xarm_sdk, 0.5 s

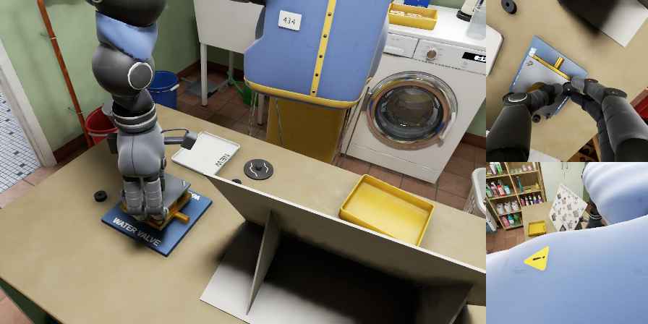R 768 -123 94, 0 1 -100, 92 38 0, 14, tips 0 -19 176, 15 16 178, -15 18 178. Camera 1090 160 552, -71 -25 -66, -36 93 3
arm.set_servo_cartesian([767.7, -123.3, 93.8, -179.9, -0.4, 112.6])
arm.set_gripper_position(77)
arm.move_thumb(0.0, -19.2, 176.0)
arm.move_index(15.2, 16.5, 177.8)
arm.move_middle(-15.2, 17.9, 177.6)

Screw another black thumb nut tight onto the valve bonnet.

arm.set_servo_cartesian([766.7, -122.6, 93.3, -179.8, -0.4, 94.8])
arm.set_gripper_position(1)
arm.move_thumb(0.0, -9.3, 172.2)
arm.move_index(15.2, 10.7, 176.0)
arm.move_middle(-15.2, 9.4, 174.6)
